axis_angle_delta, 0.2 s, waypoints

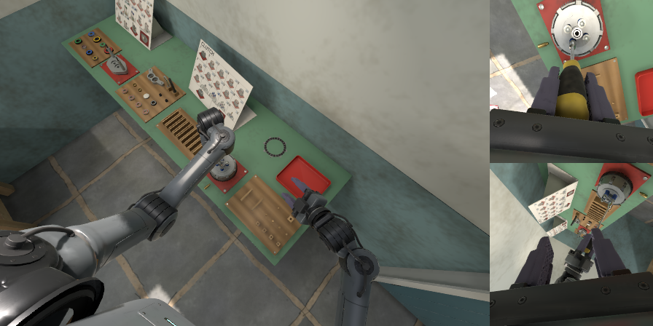R 467 6 1133, 45 72 -54, -79 4 -61, 52. L 489 326 1044, -1 1 -100, 71 -71 -2, 33. Base. Head 31 67. Camera 210 30 1838, 34 20 -92, 52 -86 0

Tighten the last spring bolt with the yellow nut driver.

right rotation: -0.60 0.26 -0.75 0.1
left position: 0.0 -0.1 -0.1; rotation: -0.48 -0.18 -0.86 0.5; gripper: 0.0
base: 0.0 0.0 0.0
head: -0.1 0.0
